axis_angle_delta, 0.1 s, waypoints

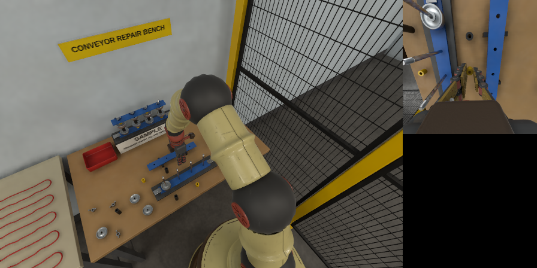R 573 124 59, 0 0 -100, 96 27 0, 16. Base. Camera 52 171 937, 59 -19 -79, -30 -95 0

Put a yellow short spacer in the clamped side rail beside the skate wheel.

position: 0.0 0.0 8.2; rotation: -0.29 0.70 -0.66 1.1; gripper: 0.9
base: 0.0 0.0 0.0
